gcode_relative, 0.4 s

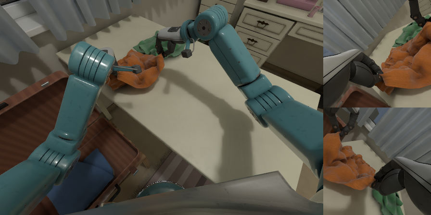R 634 -98 908, 22 14 -97, 72 65 26, 0, tips 15 44 122, 20 56 125, 5 53 123. L 567 91 906, 26 1 -97, -95 -15 -25, 0, tips 14 -45 122, 21 -54 125, 5 -53 124. Base. Head -10 58. Camera 175 -12 1254, 52 -9 -85, -17 -99 0

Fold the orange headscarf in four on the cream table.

T1 G91 G1 X-22.9 Y-29.6 Z39.7 A4.0 B-4.6 C-7.6 S0.0
T2 G91 G1 X-2.0 Y5.4 Z39.7 A1.0 B-6.0 C-6.6 S0.0
